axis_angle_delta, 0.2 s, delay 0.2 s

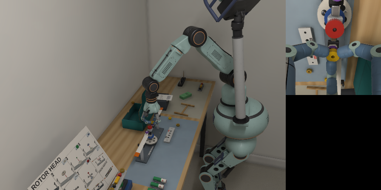R 375 335 122, -1 0 -100, 85 -53 -1, 16, tips 0 -16 133, 13 8 131, -16 5 132. Base. Camera -67 1576 1040, 32 -81 -48, -94 -34 -6

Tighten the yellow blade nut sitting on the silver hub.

position: 0.4 0.0 0.0; rotation: -0.01 0.00 -1.00 54.9; gripper: 0.1; thumb: 0.0 0.6 -0.3; index: -0.6 -0.3 -0.3; middle: 0.5 -0.1 -0.2
base: 0.0 0.0 0.0
